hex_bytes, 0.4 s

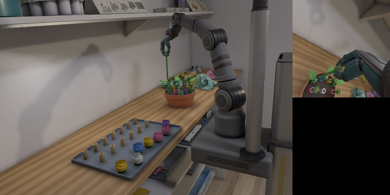R 102 187 1432, 0 100 0, -58 0 82, 15, tips 13 24 104, 20 51 105, 5 52 105. Base. Camera 524, -2 30 95, 100 8 0

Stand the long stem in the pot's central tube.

5087D391E7FE7FF8EDFFB800800800800800800800800800800800800
